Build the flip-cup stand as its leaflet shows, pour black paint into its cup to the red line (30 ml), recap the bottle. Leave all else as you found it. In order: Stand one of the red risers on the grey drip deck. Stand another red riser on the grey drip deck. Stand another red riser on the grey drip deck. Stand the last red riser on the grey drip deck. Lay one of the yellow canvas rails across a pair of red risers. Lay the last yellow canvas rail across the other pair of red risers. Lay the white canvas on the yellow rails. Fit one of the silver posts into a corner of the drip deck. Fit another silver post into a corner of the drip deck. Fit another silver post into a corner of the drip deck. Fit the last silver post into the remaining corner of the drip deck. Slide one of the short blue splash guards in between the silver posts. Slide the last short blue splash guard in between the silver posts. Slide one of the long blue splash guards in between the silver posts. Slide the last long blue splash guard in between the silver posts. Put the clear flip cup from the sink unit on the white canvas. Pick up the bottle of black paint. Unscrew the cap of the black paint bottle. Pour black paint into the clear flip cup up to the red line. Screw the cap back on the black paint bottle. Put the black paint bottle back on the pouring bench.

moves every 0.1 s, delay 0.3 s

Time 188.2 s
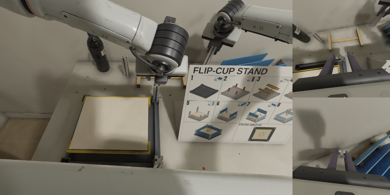C556 R582604393527585545586500448024e591532295 L508590335502585552600500497050e436508305 E503556

R467461465
R468461466
R472466470
R477472475
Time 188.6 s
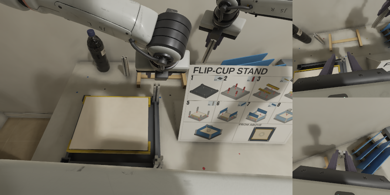C556 R570587380527585545586501449024e597520290 L508587335502585552600500497050e436506304 E503556

R484481483 L500500500
R491489490
R495495495500500500500
hold
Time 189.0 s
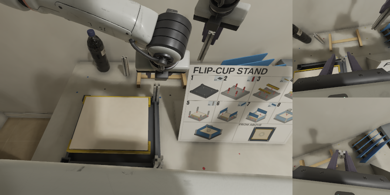C556 R559573368527585545586500448024e597511288 L508587335502585552600500497050e436506304 E503556

hold
hold
B499500503
B498500512
B495500525
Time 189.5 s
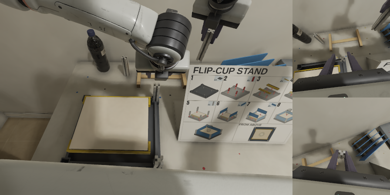C556 R557571366527585545586500448024e597509288 L508587335502585552600500497050e436506304 E503556

R499499500 L499500500 B493500538
R498499500 B491500549
B489499559
L499500500 B487499566
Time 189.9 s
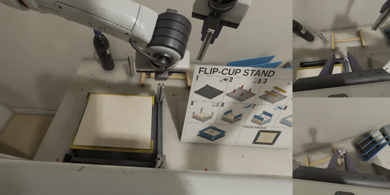C556 R557571366526585545586500448024e598509286 L508587335502585552600500497050e437506305 E503556

R499499500 L499500499500499500500 B486499571
B486499574
B486499574
L500500500 B486499572
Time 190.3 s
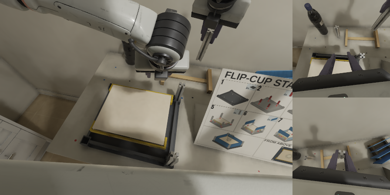C556 R557571366527585545586500448024e598509286 L508587335502585552600500497050e438506306 E503556

B487499567
B489499560
B491500551
R501500500 B492500540
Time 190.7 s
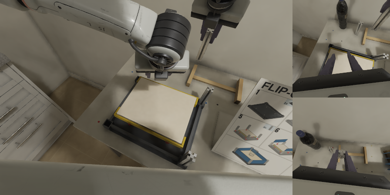C556 R556571366527585545586500448024e598509286 L508587335502585552600500498050e438506306 E503556

R501500499 L501500500 B494500527
B497500514
R503500500 L502500500500501501500
hold
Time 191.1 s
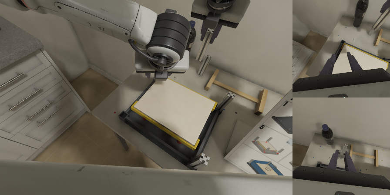C556 R557571366527585545586500448024e597509287 L508587335502585552600500498050e437506305 E503556

R500500500
hold
hold
hold
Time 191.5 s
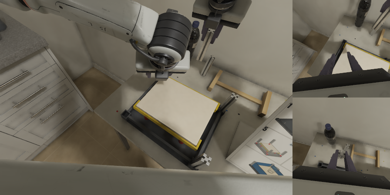C556 R557571366527585545586500448024e597509287 L508587335501585552600500497050e436506304 E503556

hold
R500489500 L490498502499502500500
R499476500 L479496504497503500500
R497461498 L465493507495505500500
R493453494500499500500 L456490510494507501500
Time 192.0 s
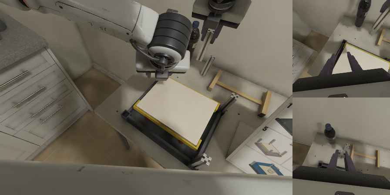C556 R557571366527585545586500448024e597509288 L508587335501585552600500497050e436506304 E503556

R480455484500492500500 L450485513492509501500
R465467474500484499500 L452481516491511501500
R456488467500479499500 L471477519490511502500
R452508463500477500500 L494475520490511503500
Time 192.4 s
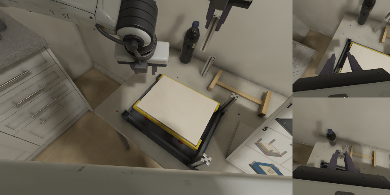C556 R556556365526585545586501449024e595503286 L494585338505589546599501489050e419505301 E503556

R452519462499476501500 L509480515493508503500
R450522461499476501500e498503503 L511489508496505502500
R449522460499477500500e493501505 L506496503
R449522460499477500500
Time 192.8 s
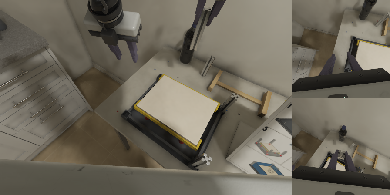C556 R538549351513585551597500476024e596499283 L482575346510594532596499473050e406506297 E503556

R450522461499477500500
R450522461500477500500
R450521460500477501500
R450521459499477501500
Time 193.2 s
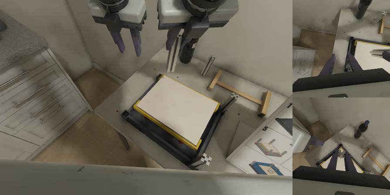C556 R516559334494585552599500511024e594500286 L484572348509596527595500468050e410505298 E503556

R451521459499478500500
R451521460500478500500e467506513
R450522462500475501500e468510512
R455522471499475501500e473516511
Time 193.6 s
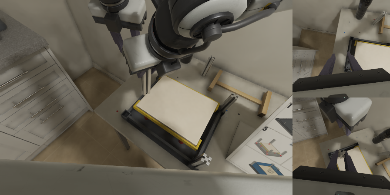C556 R494568317477585547589500545024e584503292 L484572348509596528595500469050e410505298 E503556

R475518501499481500500e494517507
R497516530500489500500
R510521537500495501500 L501500501
R512527529
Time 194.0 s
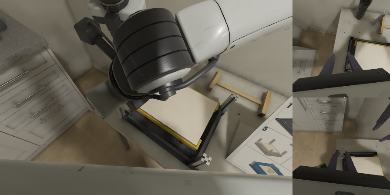C556 R472578301462585536568500573024e569508297 L485572348509596528595500469050e410505298 E503556

R507523517
R503516507
R501508501
hold
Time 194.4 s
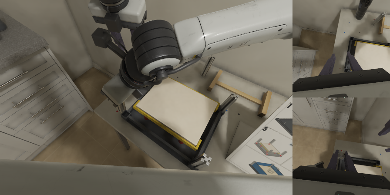C556 R473588313458585531559500580024e575516298 L485572348509596528595500468050e410505298 E503556

hold
hold
hold
R502512499507500501500
